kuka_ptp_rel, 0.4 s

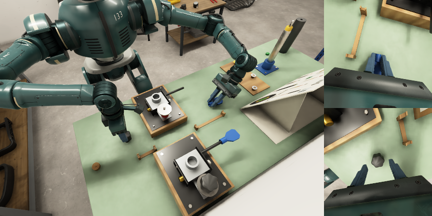R joints 103 31 -108 105 -82 77 -6, 432 -99 60, 1 0 -100, 98 -21 1, 62. L joints 52 63 -53 87 108 -80 -75, 468 304 19, 0 -58 -82, -100 1 0, 17. Torso joints 243. Base. Camera 782 -88 606, -55 25 -80, 47 88 -5

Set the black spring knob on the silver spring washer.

R: PTP_REL {A1 -2.25, A2 -0.35, A3 -1.24, A4 -0.24, A5 -2.41, A6 -1.92, A7 0.49}
L: GRIP(8.8)
